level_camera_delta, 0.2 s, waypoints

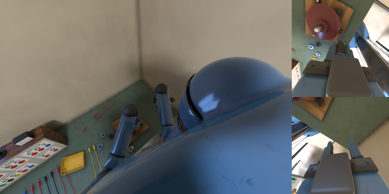R 96 751 417, 0 100 0, 4 0 100, 52. L -78 732 263, 0 100 0, 79 0 -61, 30. Base. Camera 951, 0 83 56, 100 0 0

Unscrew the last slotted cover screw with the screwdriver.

R500500500 L499503500500540500490 B500500500
